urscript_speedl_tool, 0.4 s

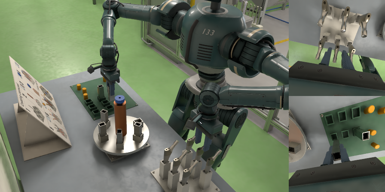R -152 792 1170, 0 100 0, -51 0 86, 19. L 208 727 753, -1 100 -1, -51 0 86, 33. Base. Camera 895, 1 57 82, 100 -1 0

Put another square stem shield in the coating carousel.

speedl(in_tool([-0.064, -0.226, -0.057, 0.00, 0.00, 0.00]), a=5) # right
rq_move(254) # right
speedl(in_tool([0.000, 0.000, 0.000, 0.00, 0.00, 0.00]), a=5) # left
rq_move(179) # left
set_base([0.000, 0.000, 0.000])
